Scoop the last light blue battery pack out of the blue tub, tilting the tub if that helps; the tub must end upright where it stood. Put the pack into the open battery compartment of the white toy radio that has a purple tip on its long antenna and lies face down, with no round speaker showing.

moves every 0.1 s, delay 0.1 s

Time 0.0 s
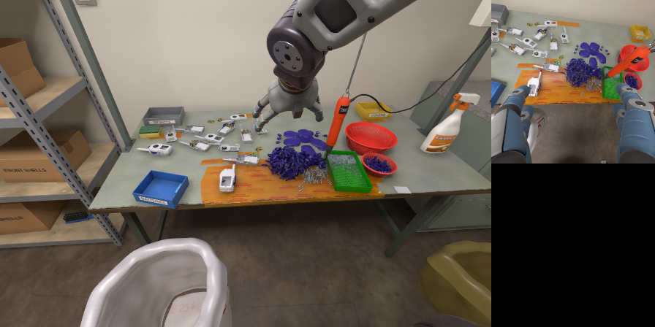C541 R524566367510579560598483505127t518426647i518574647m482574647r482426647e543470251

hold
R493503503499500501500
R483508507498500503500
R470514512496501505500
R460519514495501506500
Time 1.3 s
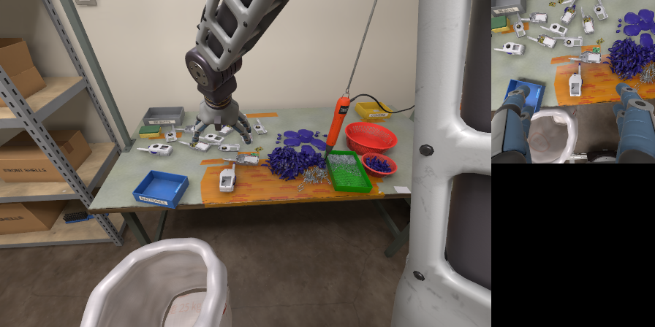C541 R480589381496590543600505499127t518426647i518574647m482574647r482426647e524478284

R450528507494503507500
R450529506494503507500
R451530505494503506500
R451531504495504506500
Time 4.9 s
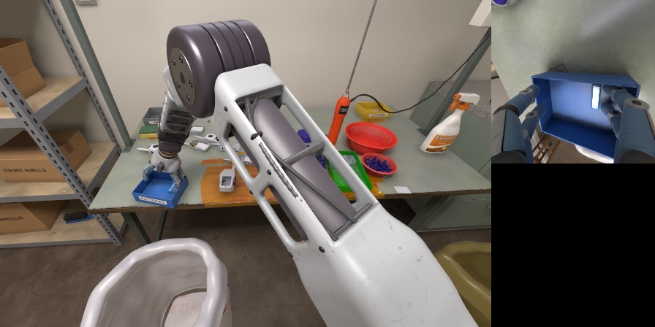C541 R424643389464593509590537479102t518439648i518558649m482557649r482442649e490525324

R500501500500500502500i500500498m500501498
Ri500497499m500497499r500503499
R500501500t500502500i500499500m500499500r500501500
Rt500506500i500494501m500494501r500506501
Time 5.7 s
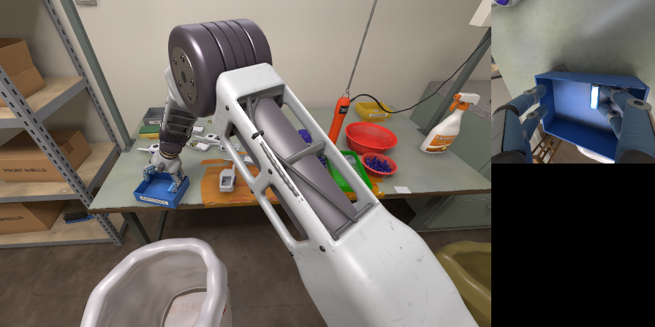C541 R424643389462592509590539479080t518453648i518549648m482548648r482451648e490524324

R497503499499501496500t500492499i500505498m500505498r500495498
R500504499498501494500t500493499i500506498m500506498r500494498
R501506500498500491500t500496499i500504498m500504498r500496498
R501506500497500488500t500503500i500500499m500499499r500500499
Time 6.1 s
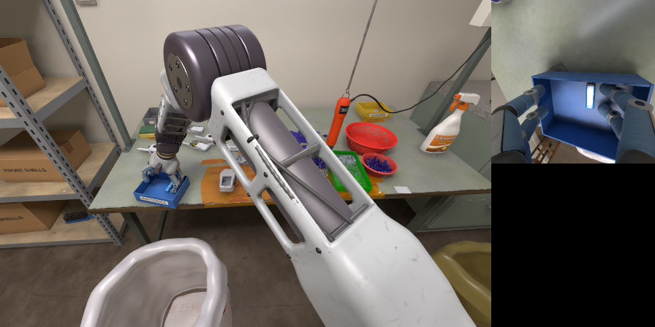C541 R423645389468594508591533477084t518450647i518549647m482549647r482451647e488526324

R501506500497500487500i500499500m500499500
R502506499497500487500t500507500i500493500m500494500r500507500
R503506499497500488500t500510500i500488500m500488500r500513500
R503506500497500488500i500489500m500489500
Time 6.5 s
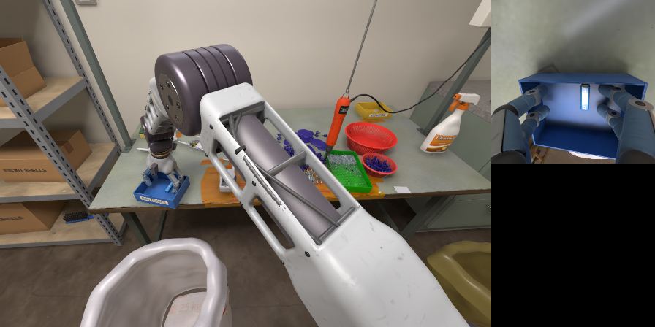C541 R425647388485599503596515476074t518456647i518545646m482545646r482454646e484532324

R502505500498500490500t500513498i500483498m500483498r500517498
R502504499498500492500t500510499i500488499m500488499r500511499
R503502499499500495500t500513498i500485497m500485497r500515497
R503501499t500512498i500486497m500486497r500514497
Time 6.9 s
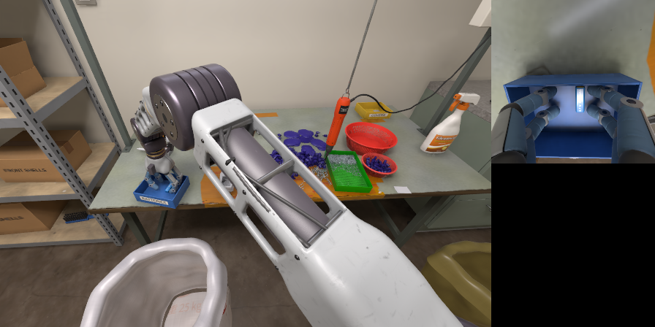C541 R426649388498600500597502476043t518470645i518528645m482528645r482471645e480538325

R502500499500500499500t500498502i500502502m500502502r500498502
Rt500497502i500504503m500504503r500496503
Rt500500502i500501503m500501503r500499503
Rm500497501
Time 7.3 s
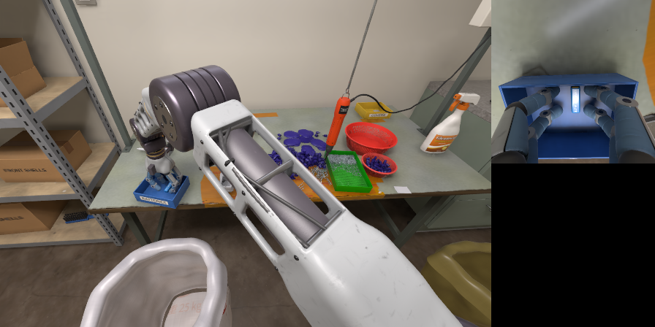C541 R427649388500600500597500476037t518473646i518525646m482524646r482474646e480539325

Rt500505500i500495500m500496500r500505500
Rt500505500i500495500m500495500r500506500
Rt500505500i500495500m500495500r500506500
Rt500505500i500495500m500495500r500505500
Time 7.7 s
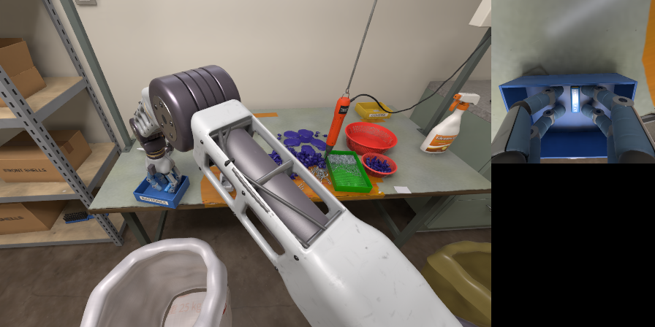C541 R427649388500600500597500476023t518480647i518519647m482519647r482481647e480539325

Rt500505500i500495500m500495500r500506500
Rt500505500i500495500m500495500r500506500
Rt500505500i500495500m500495500r500506500
Rt500505500i500495500m500499500r500501500
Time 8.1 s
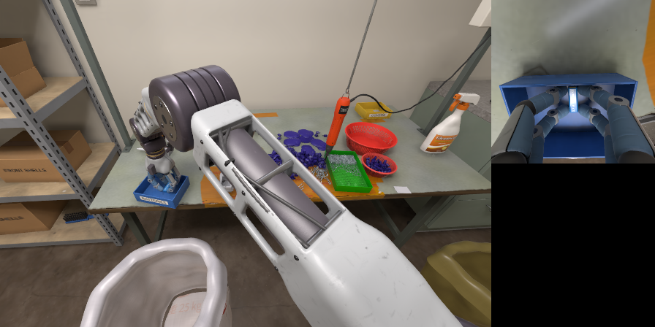C541 R427649388500600500597500476014t518485647i518515647m482515647r482486647e480539325

Rt500503499i500495498m500495498r500505498
Rt500507497i500489495m500488495r500512495
Rt500511495i500483492m500483493r500518492
Rt500511495m500483493
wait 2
R500488499502498501500
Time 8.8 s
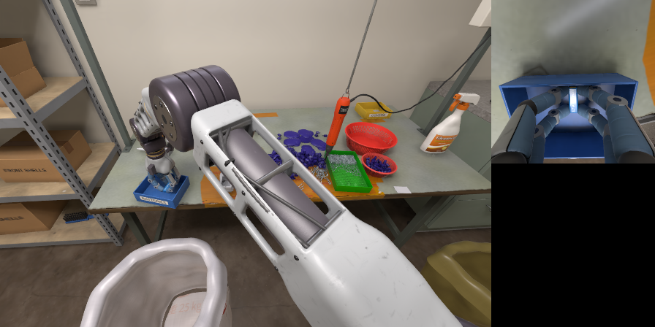C541 R427649388500600500597500476010t518487646i518513646m482513646r482488647e480539325

R502475497505497501500
R508460496508495502500
R518458496510493503500
R536467499510493503500
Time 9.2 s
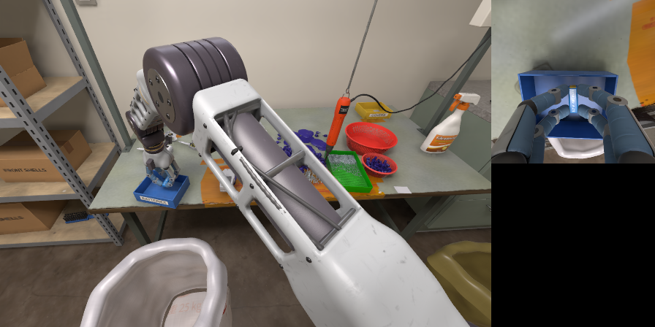C541 R429638387497600508598504481010t518487646i518513646m482513646r482488647e482529321

R550484501508494502500
R559495503507495502500
R559497502507495502500
R560499502507495502500
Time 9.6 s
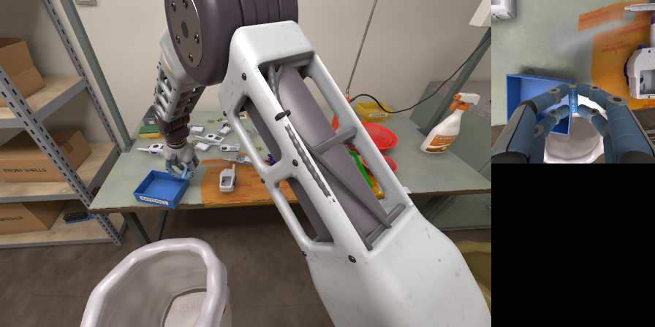C541 R449631387492598519599510490010t518487646i518513646m482513646r482488647e494511316

R559501502506495502500
R557503502505496501500
R553505501504498500500
R542505500502499500500
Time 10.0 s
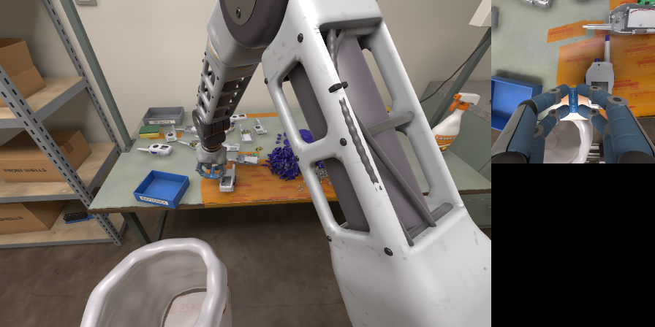C541 R472632388488596527599513498010t518487646i518513646m482513646r482488647e508501315

R530504501501499500500
R516503501
R507502500
hold
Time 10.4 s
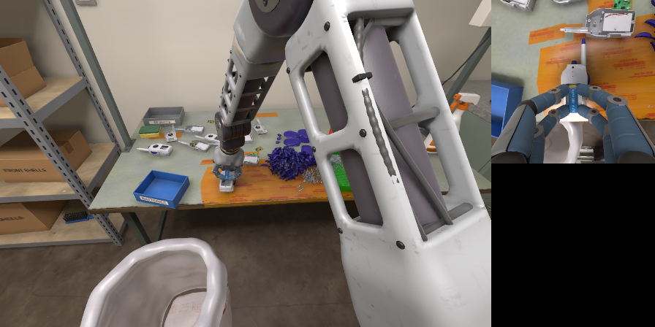C541 R483633388488595528599513499010t518487646i518513646m482513646r482488647e515499316

hold
hold
R499502501497500499500
R499504502493501497500
R499506502488501495500
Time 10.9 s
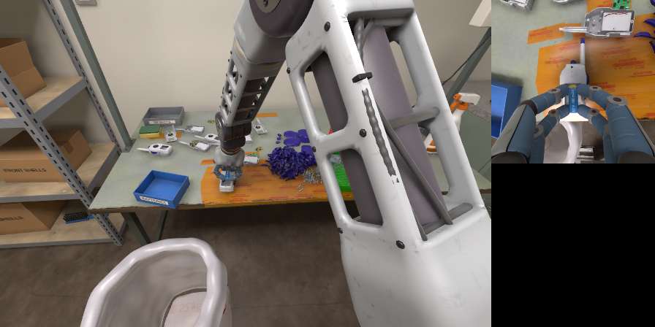C541 R483633388488596527599513499010t518487646i518513646m482513646r482488647e515500317

R499506502486501494500
R499507503486501494500
R499506502487501494500
R499507501491501496500
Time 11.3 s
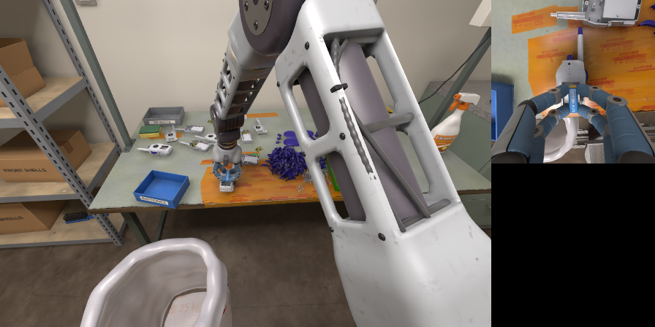C541 R483636389496599509600505496010t518487646i518513646m482513646r482488647e512506322

R500507501495500498500
R500508501498500499500
R500509501
R499506500
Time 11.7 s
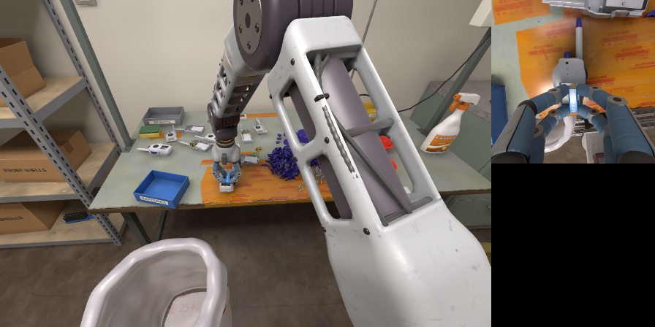C541 R483639389500600500600500495010t518487646i518513646m482513646r482488647e511511326

hold
hold
hold
hold
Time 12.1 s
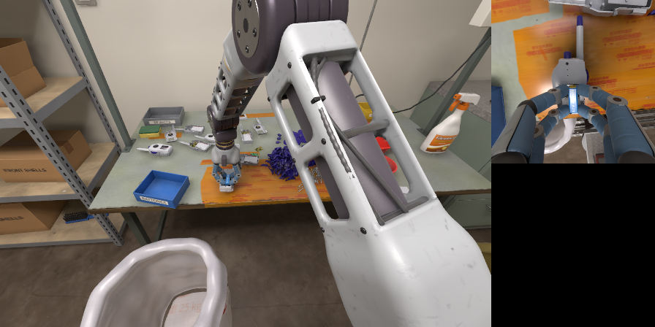C541 R483640389500600500600500495010t518487646i518513646m482513646r482488647e510512326

R500501499
Rt500508496i500488495m500488495r500513495
R500501499t500503499i500496499m500496499r500504499
Rt500499500i500501500m500501500r500499500
